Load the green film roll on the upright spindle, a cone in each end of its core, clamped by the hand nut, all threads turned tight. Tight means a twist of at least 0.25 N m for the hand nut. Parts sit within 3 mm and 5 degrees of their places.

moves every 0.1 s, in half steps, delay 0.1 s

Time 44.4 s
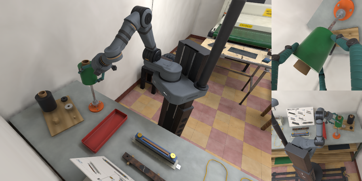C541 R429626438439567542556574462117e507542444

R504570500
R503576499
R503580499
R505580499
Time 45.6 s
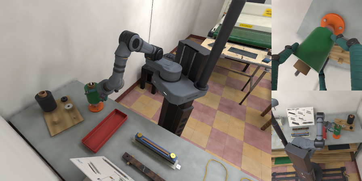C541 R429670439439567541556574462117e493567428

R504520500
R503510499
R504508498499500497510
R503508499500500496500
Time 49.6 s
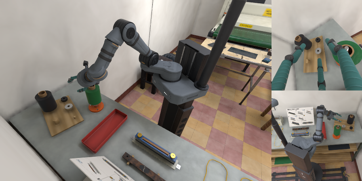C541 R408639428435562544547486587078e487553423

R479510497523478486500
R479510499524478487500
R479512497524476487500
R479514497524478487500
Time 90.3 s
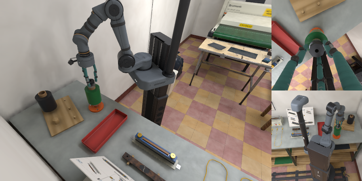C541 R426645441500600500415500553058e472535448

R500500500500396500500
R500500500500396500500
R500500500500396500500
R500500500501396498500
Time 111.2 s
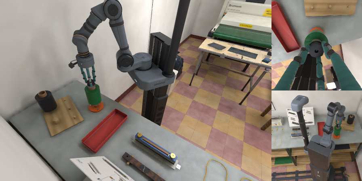C541 R426646441501600500402500522048e471535450

R503500499499536502500
R503500499499536502500
R503500499499534502500
R503500499499528502500
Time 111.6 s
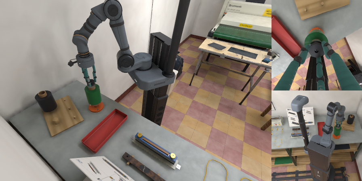C541 R426646441500600500411500545048e471535449

R500500500500498500500
hold
hold
hold
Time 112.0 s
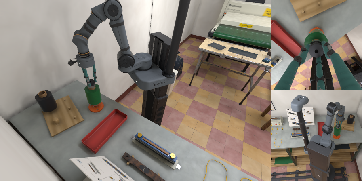C541 R426646441500600500414500551048e471535449

hold
R500500500500494500520
hold
hold
hold
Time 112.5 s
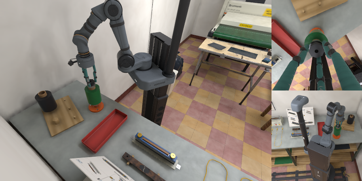C541 R426646441500600500413500550055e471535449

hold
hold
R500498500500500500522
R500480500
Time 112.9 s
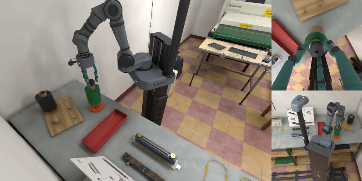C541 R426646441500600500413500549068e471535449

R500456500
R502444501502496504500
R500442500507492509500
R498454499510484515500
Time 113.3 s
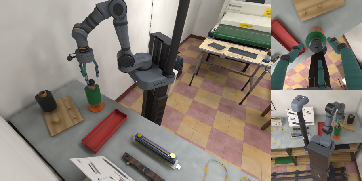C541 R426638442499600501412499548090e477534450

R497470501514478520500
R497476501517478522500
R497476501520478521500
R497476501520478521500
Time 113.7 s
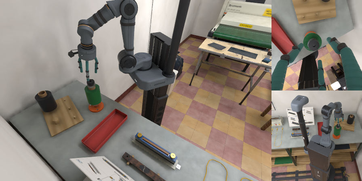C541 R425630442484598509408482534090e489534449

R496474500520478521500
R497474501521478520500
R497474501523478521500
R497474501524480519500e544502485
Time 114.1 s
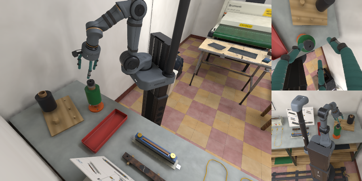C541 R424623442464591520409461511090e500534449

R497474501524480519500e543500475
R499474502526480518500e541498475
R499474502526482518500e536498475
R498474503527484517500e531498476
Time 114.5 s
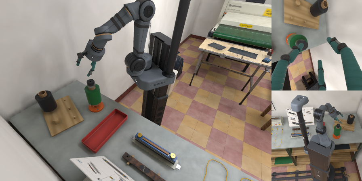C541 R424617442447580529415448489090e510534445

R498474503529484518500e527498479
R499476502529484518500e522498483
R499476502528486515500e516498484
R499480502523490512500e508498486
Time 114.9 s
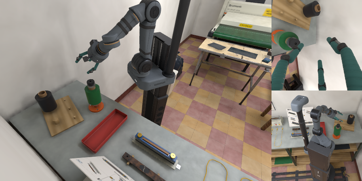C541 R423612443434565537425443467090e516534441

R498484499515492509500e505498491
R498492499510496506500e503500495
R499498502e499500497
hold
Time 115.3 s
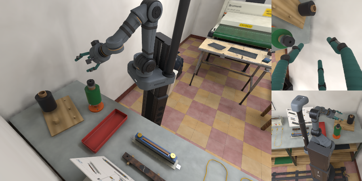C541 R423609443428557540430442457090e518534439

hold
hold
hold
hold
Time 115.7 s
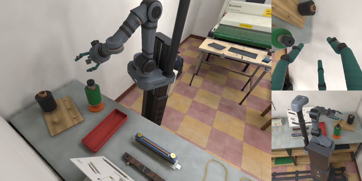C541 R423609443428557540430442457090e518534439

hold
hold
hold
hold
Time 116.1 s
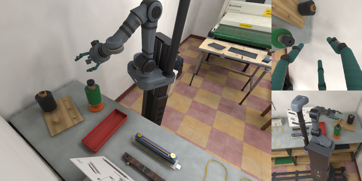C541 R423609443428557540430443457090e518534439

done
